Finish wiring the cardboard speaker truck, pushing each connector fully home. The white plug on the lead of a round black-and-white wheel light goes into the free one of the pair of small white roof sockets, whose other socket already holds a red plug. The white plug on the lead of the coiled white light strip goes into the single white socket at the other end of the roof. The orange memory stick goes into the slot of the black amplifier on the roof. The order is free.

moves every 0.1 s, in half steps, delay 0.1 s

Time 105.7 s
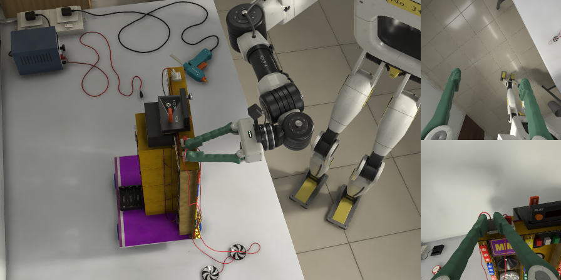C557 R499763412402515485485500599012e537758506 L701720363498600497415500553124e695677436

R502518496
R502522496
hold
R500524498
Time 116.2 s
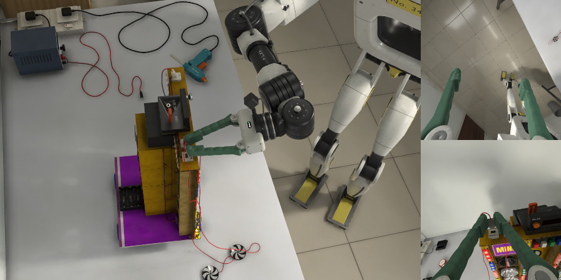C557 R500758412405525484485503599012e538759506 L701720363498600497415500553124e695677436

hold
hold
hold
R498508498
R498516498
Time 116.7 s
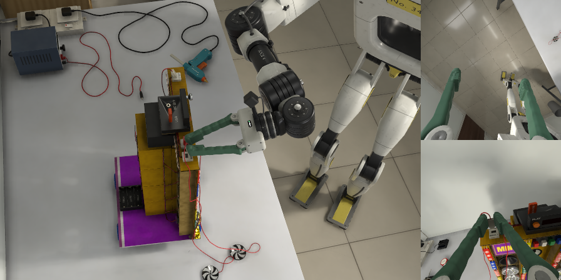C557 R500758412405526484485504599012e538759506 L701720363498600497415500553124e695677436

R498520498
R498514500
R498510500
R498506500
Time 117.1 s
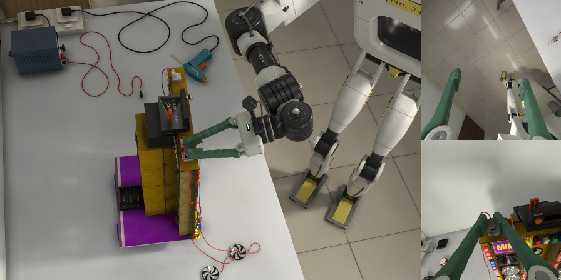C557 R499761412405526484485504599012e538760506 L701720363498600497415500553124e695677436

R498506500
R498504500
R498504500
R498502500
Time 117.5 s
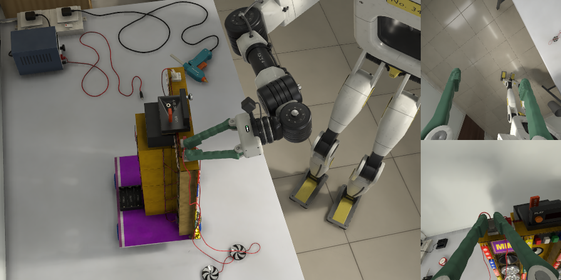C557 R499762412405526484485504599012e538761506 L701720363498600497415500553124e695677436

R500502500502500506500
R502502500503500512500
R502502500503502514500
R502504500503502514500
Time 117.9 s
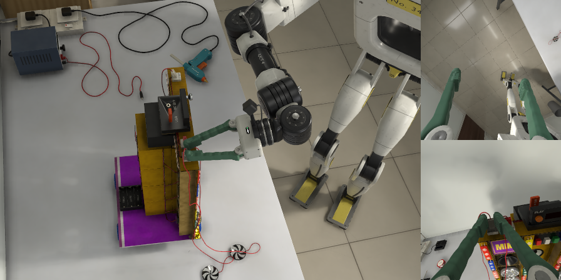C557 R499763412404522484484503599012e537760506 L701720363498600497415500553124e695677436

R502506498503500510500
R500506500
R500508500
R500512500
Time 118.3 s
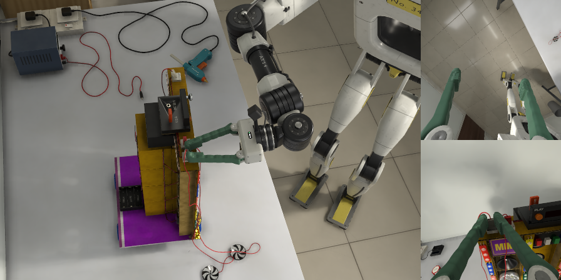C557 R499764411402515485485500599012e537758506 L701720363498600497415500553124e695677436

R500514500
hold
hold
hold
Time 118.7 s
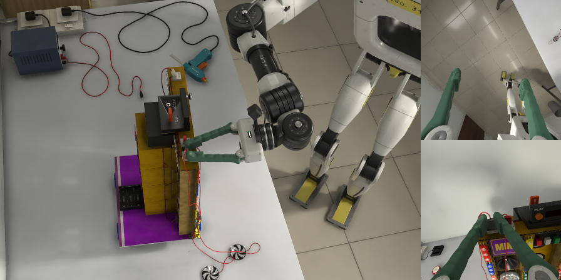C557 R499764412402515485485501599012e537758506 L701720363498600497415500553124e695677436

R500510498
R500504498502500500510
R500504498502500500508
hold
